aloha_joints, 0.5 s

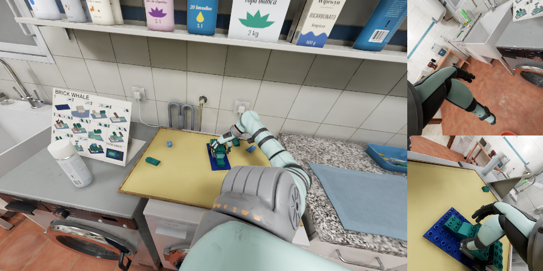R joints -30 48 54 89 128 -107 -33, 175 -618 919, 0 3 -100, 88 48 2, 52, tips 12 6 104, 20 71 105, 6 71 105. L joints 76 55 -53 106 90 -105 96, 541 148 1095, 0 0 -100, -100 0 0, 81, tips 13 10 103, 18 -89 104, 3 -90 105. Torso joints 290. Base. Head -66 36. Camera 69 -82 1431, 28 -74 -61, -91 -41 7
[1.331, 0.952, -0.921, 1.854, 1.566, -1.833, 1.684, 1.00, 0.013, 0.010, 0.103, 0.018, -0.089, 0.104, 0.003, -0.090, 0.105, -0.526, 0.831, 0.934, 1.545, 2.227, -1.874, -0.583, 0.65, 0.012, 0.006, 0.104, 0.020, 0.071, 0.105, 0.006, 0.071, 0.105, 0.290, 0.000, 0.000, 0.000, -1.150, 0.629]

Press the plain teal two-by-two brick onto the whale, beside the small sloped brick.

[1.332, 0.949, -0.922, 1.850, 1.566, -1.833, 1.682, 1.00, 0.013, 0.010, 0.103, 0.018, -0.089, 0.104, 0.003, -0.090, 0.105, -0.777, 0.614, 1.166, 1.683, 2.264, -1.866, -0.558, 0.67, 0.012, 0.006, 0.104, 0.020, 0.072, 0.105, 0.006, 0.071, 0.105, 0.289, 0.000, 0.000, 0.000, -1.150, 0.629]
